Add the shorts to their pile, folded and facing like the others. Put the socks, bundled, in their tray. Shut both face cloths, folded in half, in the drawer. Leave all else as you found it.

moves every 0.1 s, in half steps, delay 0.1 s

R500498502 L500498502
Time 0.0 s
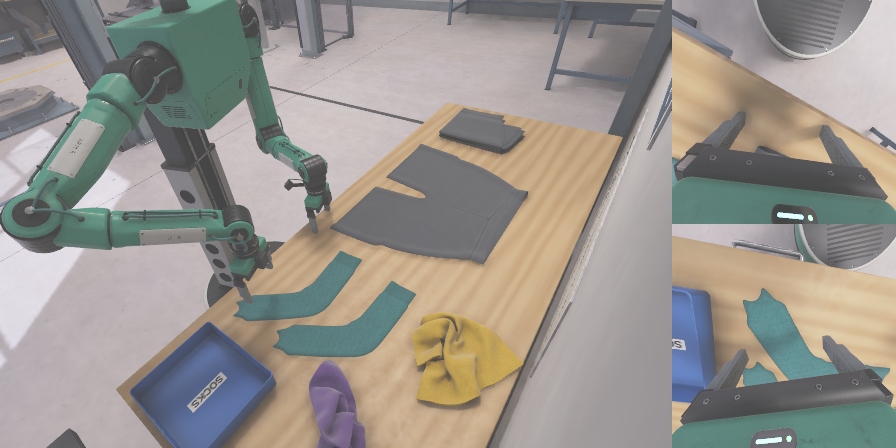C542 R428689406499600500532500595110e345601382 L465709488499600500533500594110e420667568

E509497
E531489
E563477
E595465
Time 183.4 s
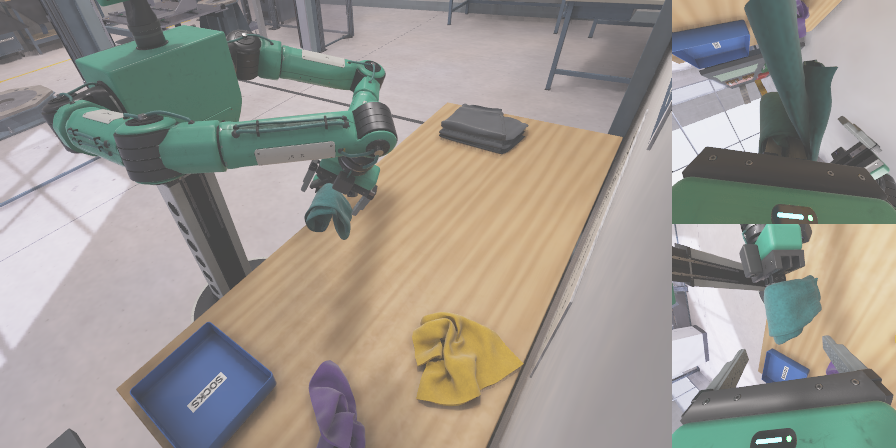C542 R484621404455585527585550482110e415569384 L477637413472514405582452469006e514614554

hold
hold
hold
hold
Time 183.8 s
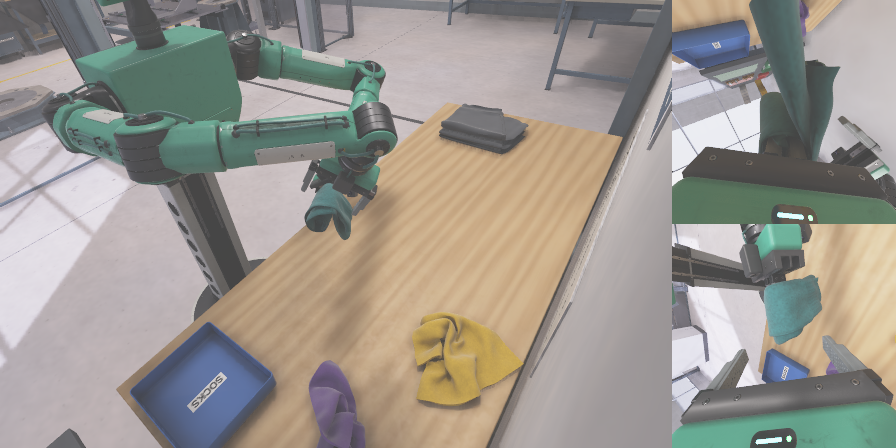C542 R484621404455585527585550482110e415569384 L477637413472514405582452469006e514614554

hold
hold
hold
hold
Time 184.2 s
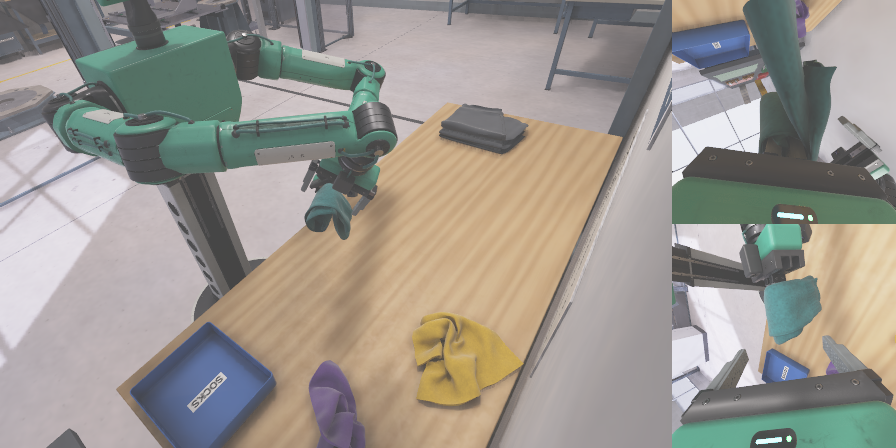C542 R484621404455585527585550482110e415569384 L477637413472514405582452469006e514614554

hold
hold
hold
hold
hold
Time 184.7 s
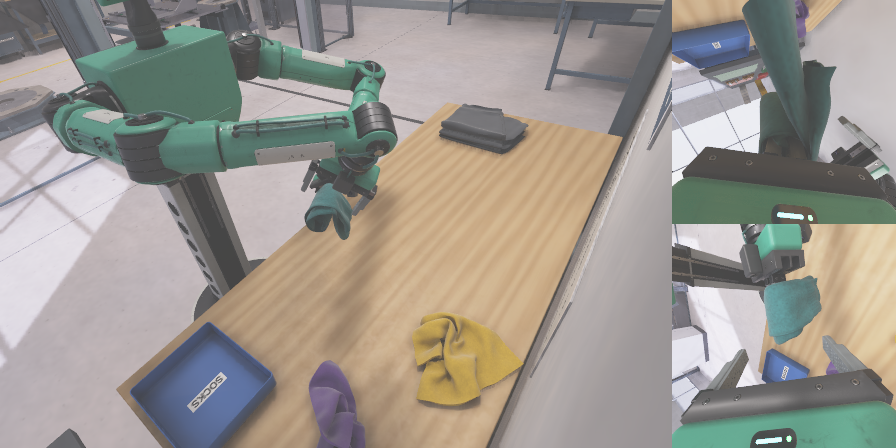C542 R484621404455585527585550482110e415569384 L477637413472514405582452469006e514614554

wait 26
R488524508
R481550515
R480558516
R482556516
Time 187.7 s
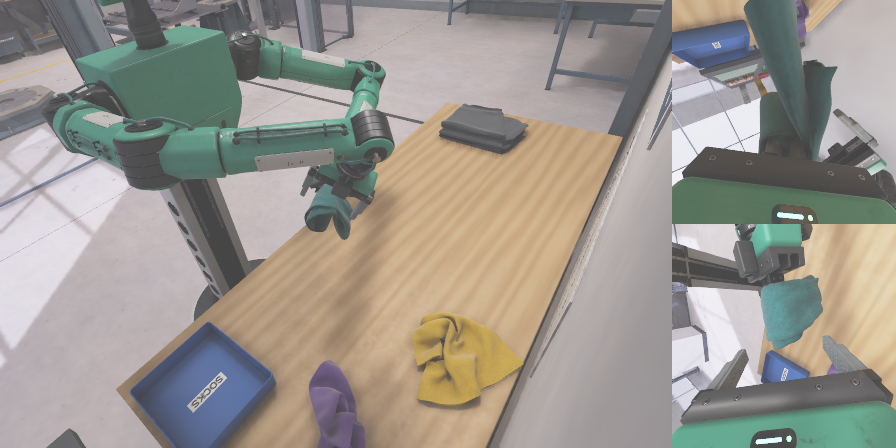C542 R482628406455585527585550482110e413574382 L477637413472514405582452469006e514614554

R478552518
R474548516e489518488
R471546513e488520487
R473540512500500500487e489524488
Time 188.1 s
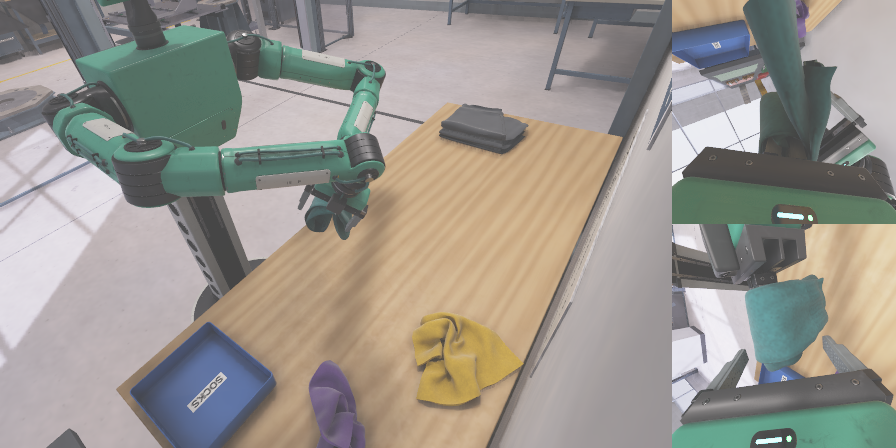C542 R477641410455585526585550482110e410579378 L477637413472514405582452469006e514614554

R481524509e495514494 Le502496493
R490506504500500500476
R494496500
R493496501500500500490
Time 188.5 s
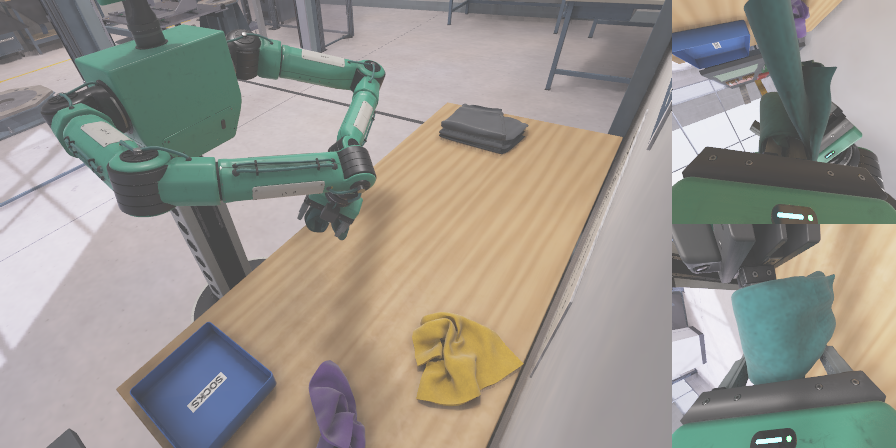C542 R474644411455585526585550482083e409580377 L477637413472514405582452469006e514614554

R493496501500500500490
R494496500501500499490
R494496500501500499490
R493496501500500500490
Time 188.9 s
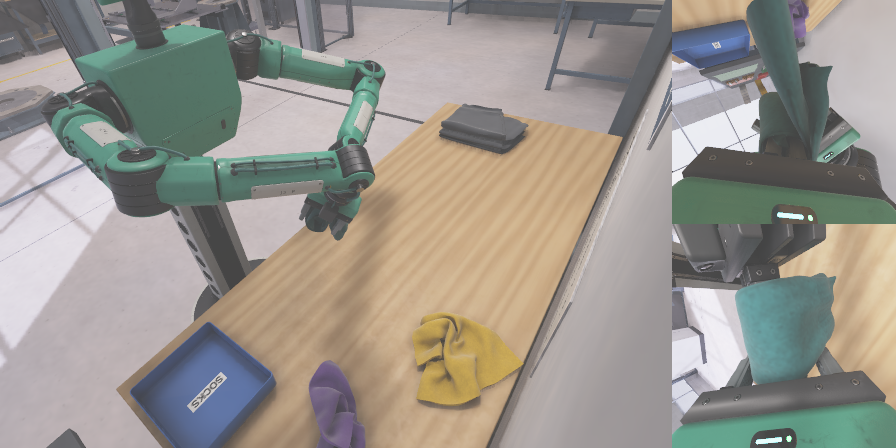C542 R474644411456585527585550482063e408580376 L477637413472514405582452469006e514614554

R493496501500500500490
R493496501500500500490
R493496501499500499490
R493496501499500499490
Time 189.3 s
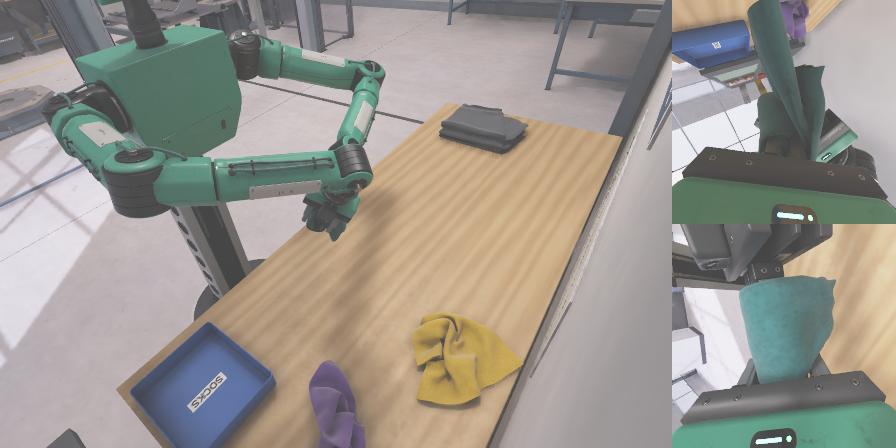C542 R473644411455585527585550482044e407579375 L477637413472514405582452469006e514614554

R493496501500500500490
R496496501500500500490
R496496501500500500490
R496498501500500500490
